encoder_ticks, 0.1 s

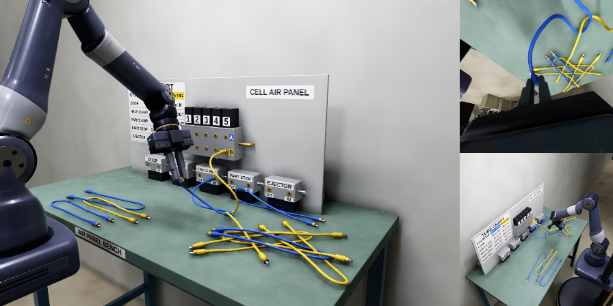R joints 1 29 98 -30 63 119, 434 -107 158, -12 -45 -89, 97 -24 -1, 12. Torso joints 548. Base. Camera -146 -756 390, 76 62 -20, 63 -77 -1
2061,2382,3166,1703,2765,3407,12,548,0,0,2048

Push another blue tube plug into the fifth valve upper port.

2044,2363,3165,1676,2719,3280,0,548,0,0,2048
